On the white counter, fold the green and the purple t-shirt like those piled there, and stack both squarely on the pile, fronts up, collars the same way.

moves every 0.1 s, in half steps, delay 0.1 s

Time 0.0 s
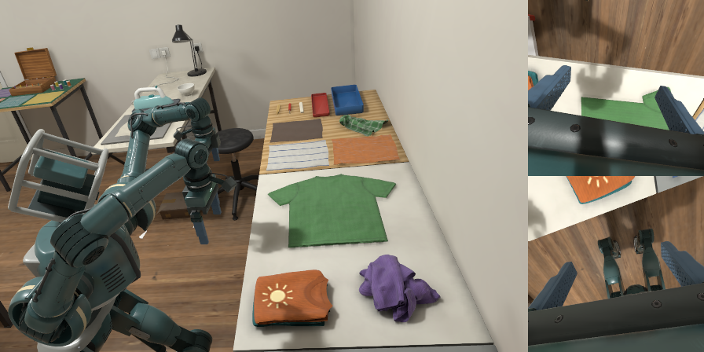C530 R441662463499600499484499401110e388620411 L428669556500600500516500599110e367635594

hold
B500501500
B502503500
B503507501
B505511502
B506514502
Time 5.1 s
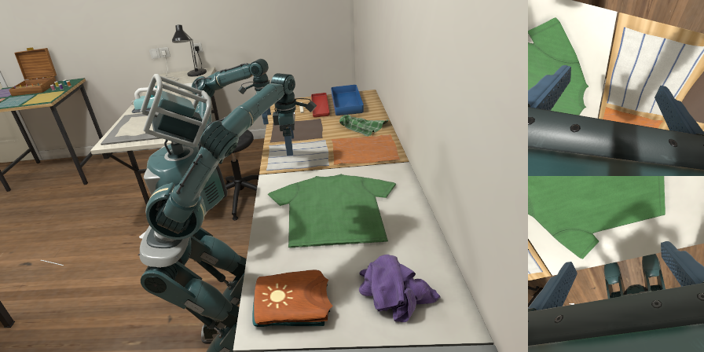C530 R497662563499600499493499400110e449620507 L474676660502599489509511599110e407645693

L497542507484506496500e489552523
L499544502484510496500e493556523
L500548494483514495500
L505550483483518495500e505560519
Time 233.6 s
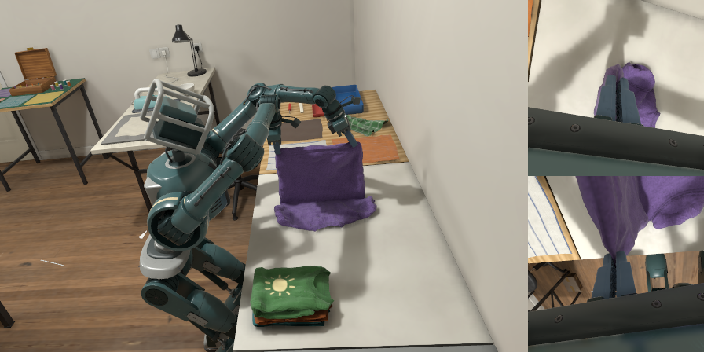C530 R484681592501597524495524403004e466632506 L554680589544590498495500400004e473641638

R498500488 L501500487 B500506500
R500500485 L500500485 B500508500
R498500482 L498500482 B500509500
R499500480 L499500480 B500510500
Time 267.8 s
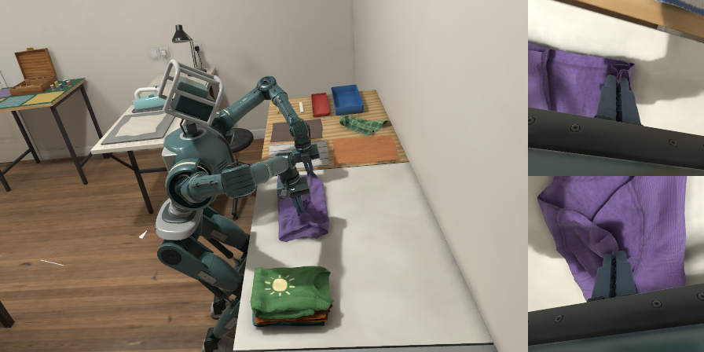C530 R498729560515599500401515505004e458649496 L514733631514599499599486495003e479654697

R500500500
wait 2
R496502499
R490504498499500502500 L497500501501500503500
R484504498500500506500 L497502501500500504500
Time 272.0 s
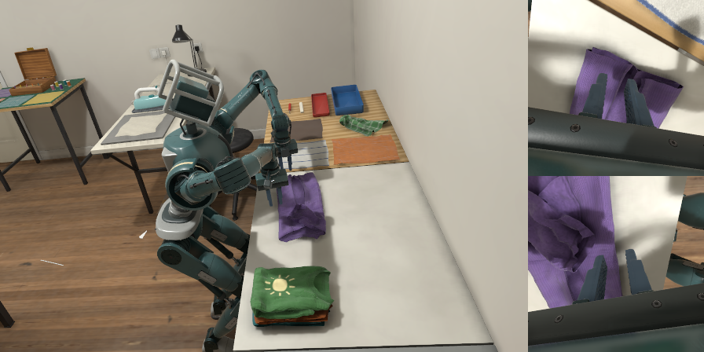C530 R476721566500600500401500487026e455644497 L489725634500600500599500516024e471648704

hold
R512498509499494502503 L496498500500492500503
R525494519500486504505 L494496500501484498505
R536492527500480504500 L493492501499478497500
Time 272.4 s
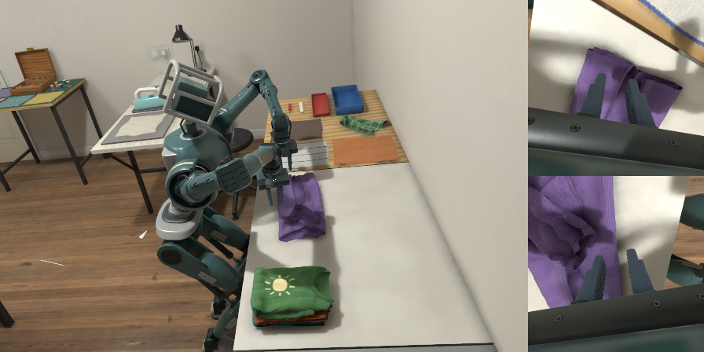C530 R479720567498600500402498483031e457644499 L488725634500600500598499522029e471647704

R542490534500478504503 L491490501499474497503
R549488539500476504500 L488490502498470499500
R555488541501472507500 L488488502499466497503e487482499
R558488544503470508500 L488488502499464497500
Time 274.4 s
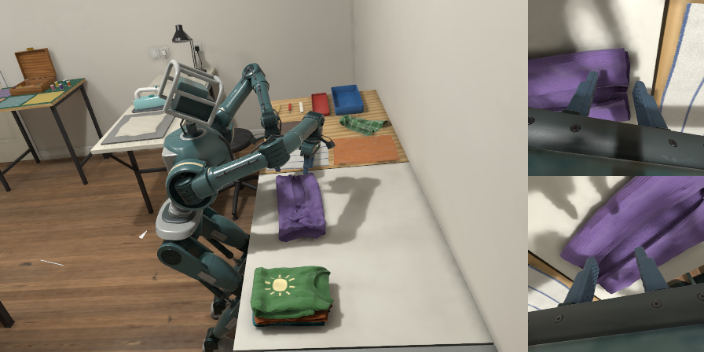C530 R510718615479598497466489407049e483659553 L482722634509600495530502595046e464640706

R504518545500474504500 L500508500496478500504e496494500
R504518545500476504500 L500508500494480500500
R505516543500478504504 L501506498494482500505
R502516539500478504500 L500506500496482500500
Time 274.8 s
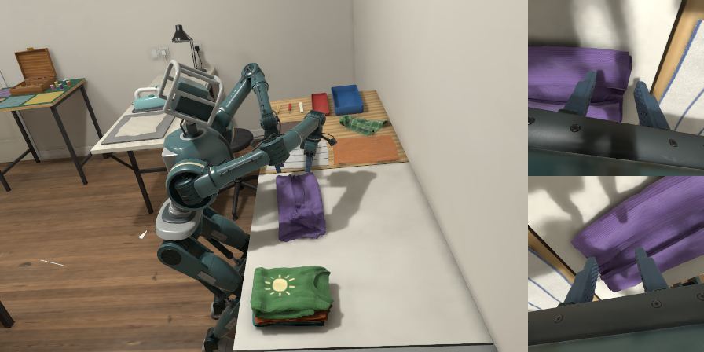C530 R511722625476597493483489402049e482665566 L482724634510599492515506599051e463640706

R503516536501480503500 L498506499496484500500
R503516531501482503500 L498506499496486500500
R502512527501486503500e487528544 L500504500496488500503e503512508
R501508520501490503500e491536529 L500504500497488501500
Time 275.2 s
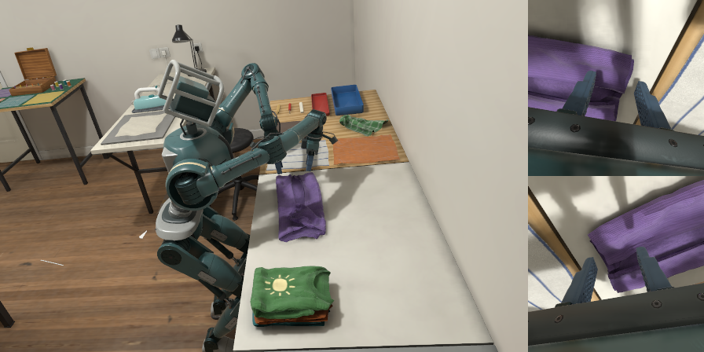C530 R512725632475596490497489401053e480670578 L482725634510599490504509599054e463641707

R501504509e497536512 L500504500497492501500
R500502500e502522501 L501502498498496499500
Re501508496
hold
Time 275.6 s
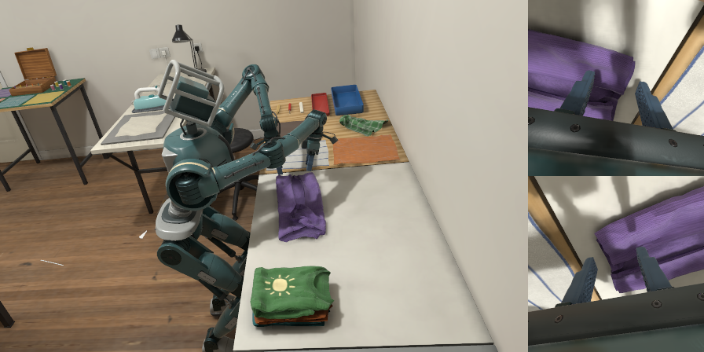C530 R512725633474596490499489401053e480675579 L482725634511599489500511599054e463642708

hold
R501500498
R500500494 L500500496 B500502500
R501500487 L498500488 B500505501
R500500483 L499500480 B500508501
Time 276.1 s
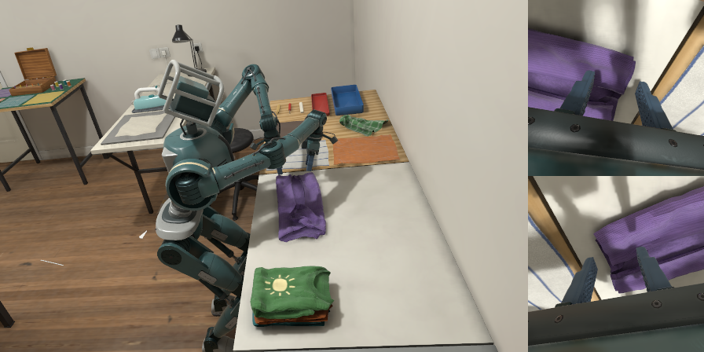C530 R512725632474596490499489401053e480675578 L482725634511599489500511599054e464641708

R501500477 L501500477 B500511502
R500500472 L500500472 B500513502
R499500470 L500500472500502500500 B500514502
R498500471 L500500474 B499513502
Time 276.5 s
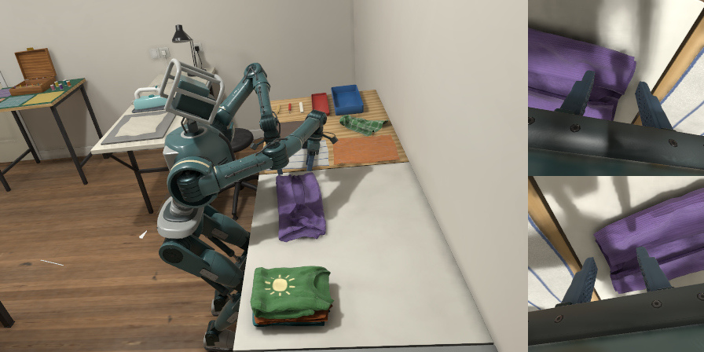C530 R512725633474596490499489401053e484675576 L482725634511599490500511599054e467640708

R500500474500502500500 L501500477 B499511502
R500500483 L499500480 B500509501
R500500489 B500506500
R500500496 L501500496
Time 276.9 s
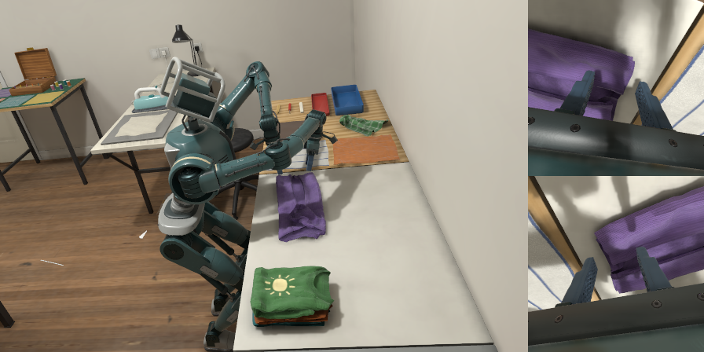C530 R512725633475596490499490401053e485675575 L482725634511599490500510599054e469639708

hold
hold
hold
hold
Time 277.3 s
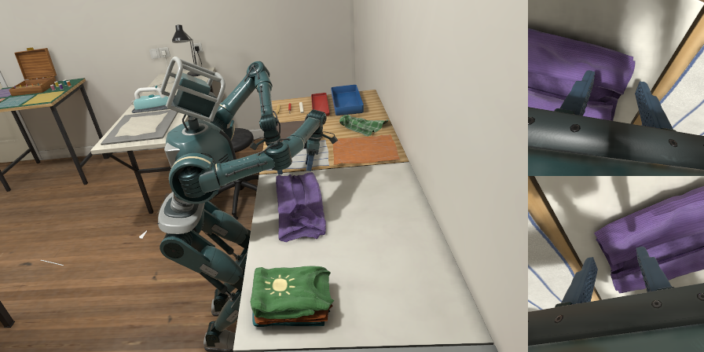C530 R512725633474596490499489401053e485675575 L482725634511599490500511599054e469639708

R499508502500500500503 L500506500
R500516504 L499514502500502500500
R500522504 L499520504
R500524506 L499524504500504500500
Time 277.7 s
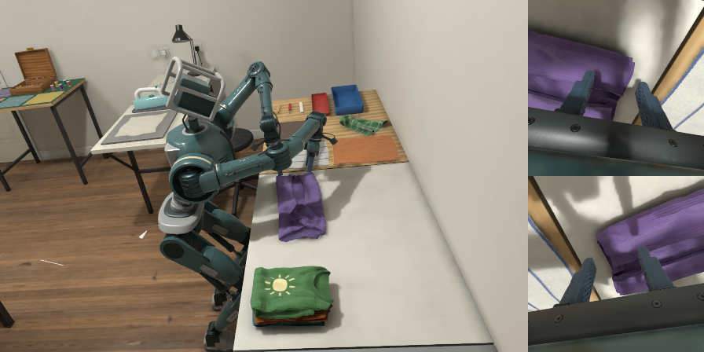C530 R512728633474596490499489401056e485676576 L482728635511599490501510599054e470640708

R500526506 L497524501
R500528504 L497524501
R499526502 L499526502
R500526500 L500526500
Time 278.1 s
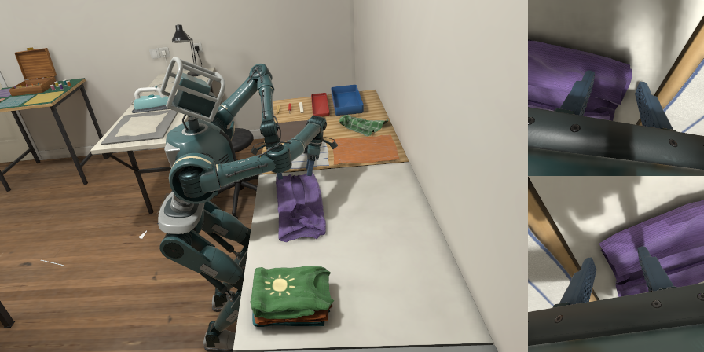C530 R512734634474596490499489401056e485679577 L482733635510599489502510599054e473642707

R500522500 L500522500
R500518500 L500518500
R500510500
hold
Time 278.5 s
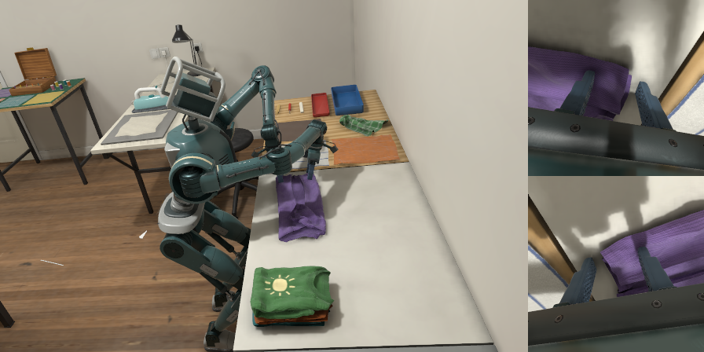C530 R512737634474596490499490401055e485681577 L482736635511599490502510599054e474644705

hold
R501504498500498500496 L500504500499502502497
R501504498500498500492 L501504498499502502492
R501502496499500502500 L501504496498500499500
R500502494499502502495 L501504492498500499494
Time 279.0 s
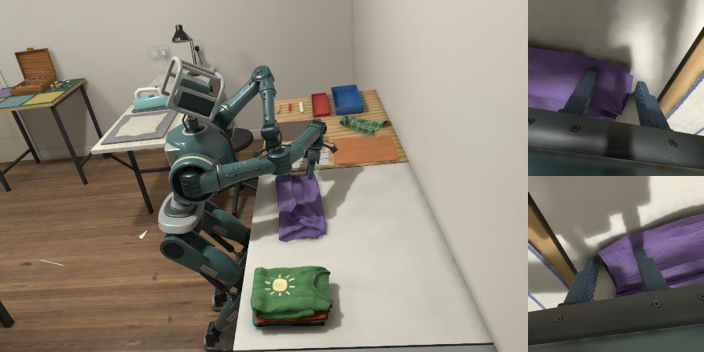C530 R512737634475596491500490400048e485681576 L482736635510599490503509600048e474644705

R500502494 L501504492
R500502494498500499492 L501504492497500501492
R500502494 L501502492
R500502494500500500496 L499502491498500499495
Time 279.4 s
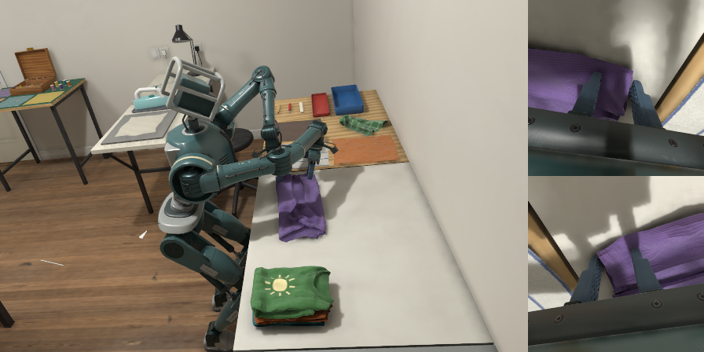C530 R512737633474596490499490401035e485681575 L482736634510599490503510600035e475644704

R500502494 L501502492498500499500
R500500494500500500496 L500502494498500499495
L500502494
R500502496500500500494 L500502494500500500494
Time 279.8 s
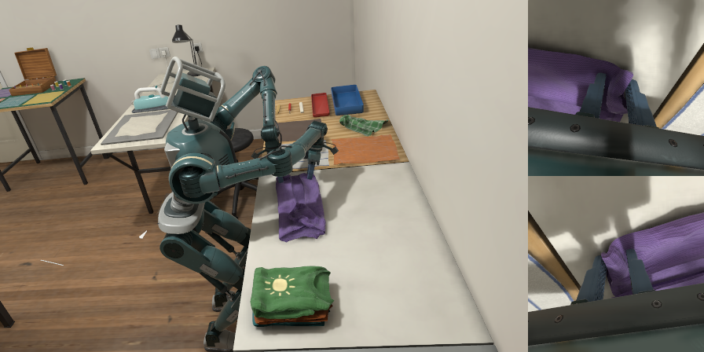C530 R512737632474596490499490401028e486681574 L482737633510599490503510599027e475644703

R500502494 L500502494
R500502494500500500496 L500502496500500500496
R500502496 L500502496
R500502496500500500495 L501502496500500500494e501494492
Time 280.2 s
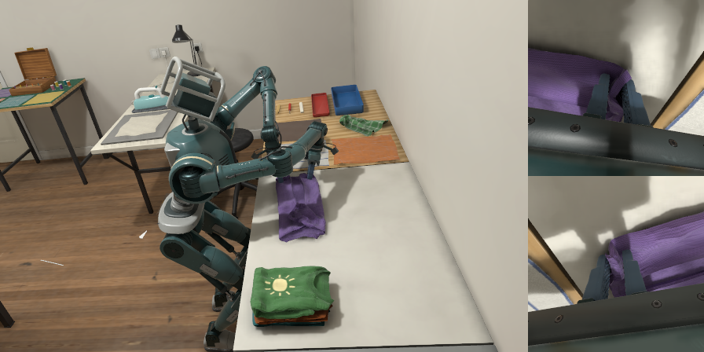C530 R512737631474596490499490401018e486681573 L482737632510599490503510599018e476644702

R500502494 L502502494
R500502496500500500493 L500502496500500500493
R500502496500500500493 L500502496500500500494
R501502496 L500504496
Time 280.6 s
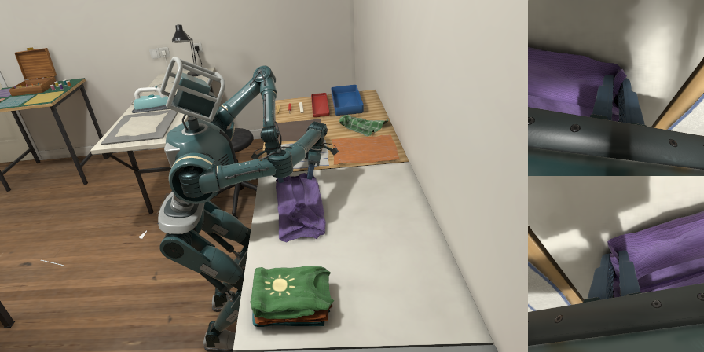C530 R511737630474596490499489401007e486681571 L482736631510599489503511599006e476643701

hold
hold
hold
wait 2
R500488489502500501500 L501488492502500501500
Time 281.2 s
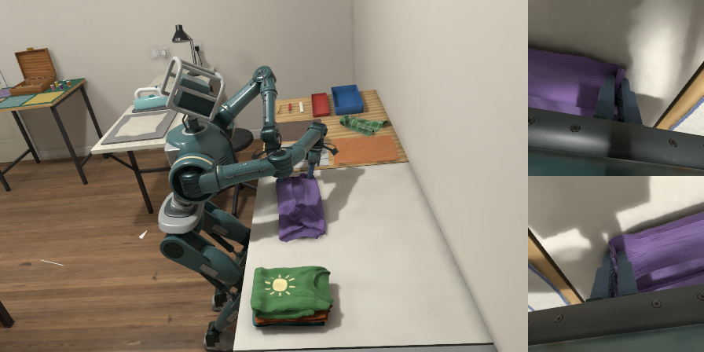C530 R511737630474596490499490401006e486681571 L482736630511599489503510599006e476643700

R499472480504500501500 L501472481
R501456470504500500490 L501458470504500500500
R500448468504500500500 L500450468506500500500
R500444463506502500500 L500444463506500500500
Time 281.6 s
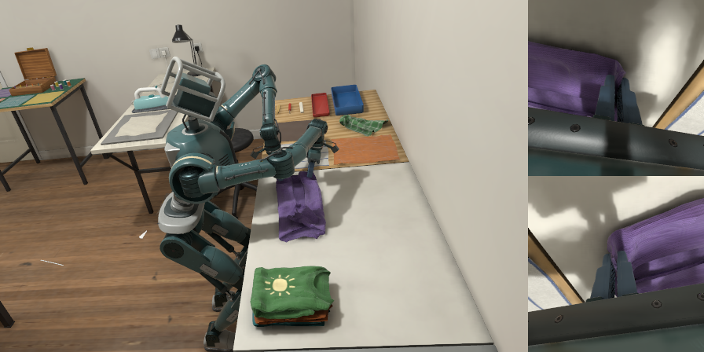C530 R512729624474596493499492400005e487677564 L482729625510599492503507600006e476639696

R498444461 L501444460504500500500
R501444455504500500500 L501444455504500500500e491470458
R500442451506500500500e494456446 L501442449504498500500
R500442446506500500500e489450442 L501442444504498500500
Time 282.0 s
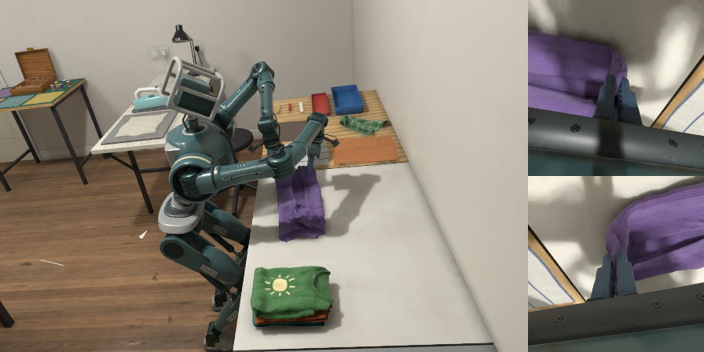C530 R512717615475597497499496400005e487670552 L482716615510599496502504600006e474633687

R500444446506500500500e488456448 L503444445506500500500
R502452451e485460455 L502450451
R500462461504502501500e487468467 L500464461503500499500
R499478480e494486483 L502480479
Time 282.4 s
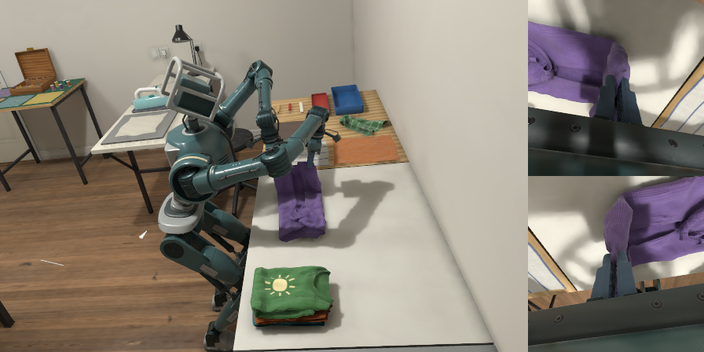C530 R512707605474597501498500400005e484662543 L482706605511599500502500600006e473630678

R501494492500500500500 L501494492500500500500
L500500500
hold
hold
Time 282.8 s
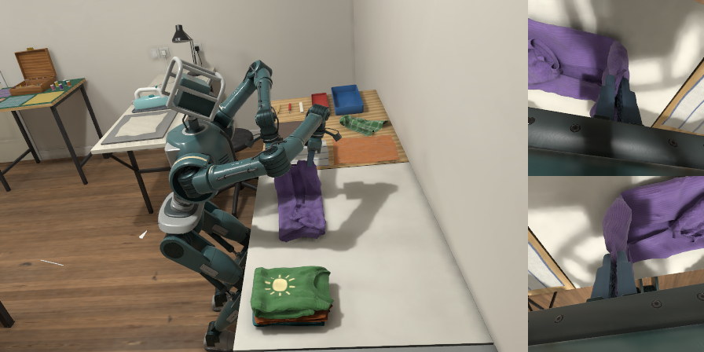C530 R512706604474597500498500400005e483662542 L482705604510599500502500600006e473630677

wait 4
B500497500
B500492500
B500485500
B500479500
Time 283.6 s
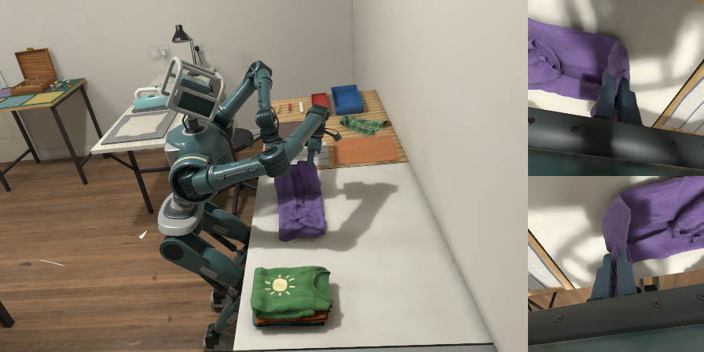C530 R512706602474597500498500400005e483662539 L482705602510599499502500600006e473630674

B500473500
B499469500
B499466500
B500464500
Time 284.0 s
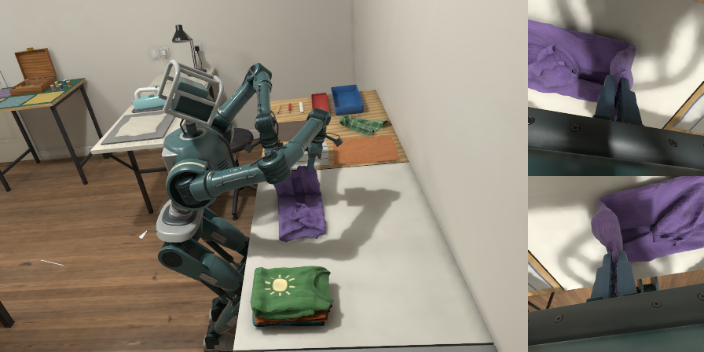C530 R511706590474597500498500400005e482662526 L481705591510599499502500600006e472630661

R500500500 B500464500
B500466500
B499468500
B499471500
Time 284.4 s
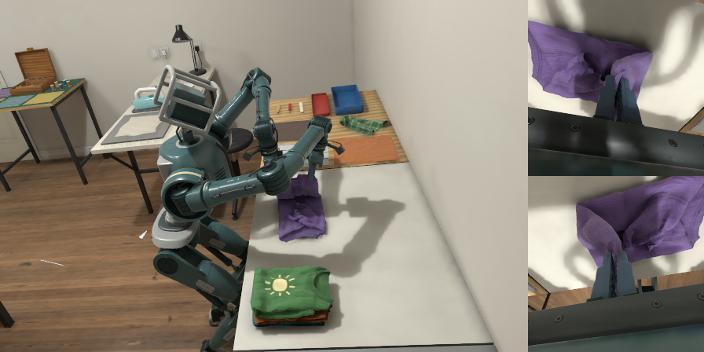C530 R510706575474597500498500400005e482662512 L480705576511599500502500600006e471630646

B500475500
B500480500
B500487500
B500493500
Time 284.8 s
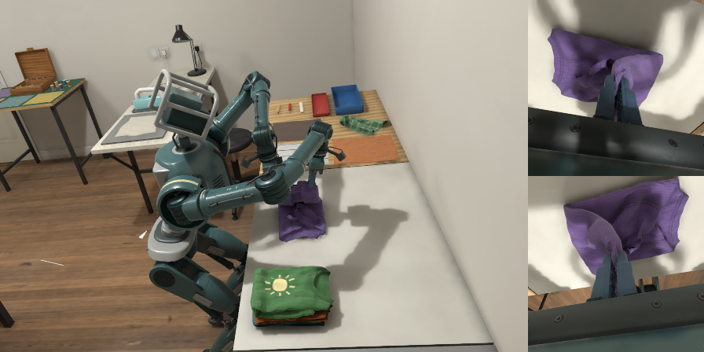C530 R510706565474597500498500400005e481662503 L480705565510599500502500600006e471630638

hold
hold
hold
hold
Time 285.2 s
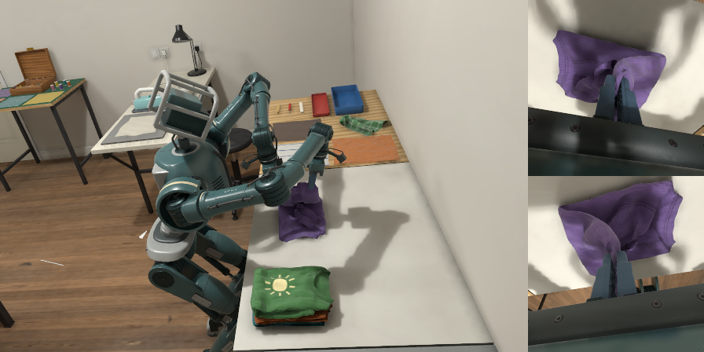C530 R510706564474597500498500400005e481662502 L480705565510599500502500600006e471630637

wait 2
R501508492 L501508492
R503516482497500501500 L505516483498500499500
R507524473496500500500 L507524473496500500500
R508526469496500500500 L507526471494500500500
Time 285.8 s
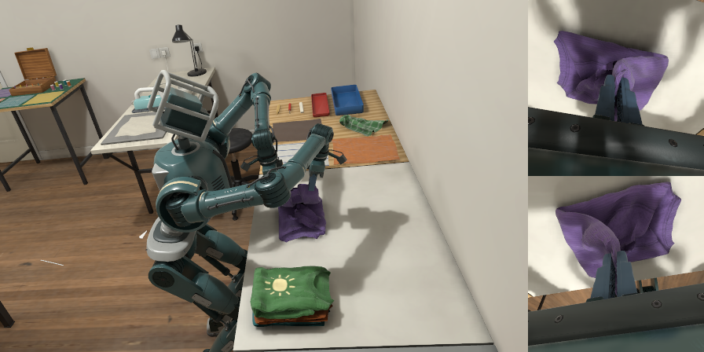C530 R510708561474597499498499400005e481663500 L480707562511599499502501600006e472631634

R508528469496500500500 L507530471494502500500
R507530471496500500500 L507530471
R507532473494500500500 L507530473496500500500
R506532474494500500500 L506530474494500500500
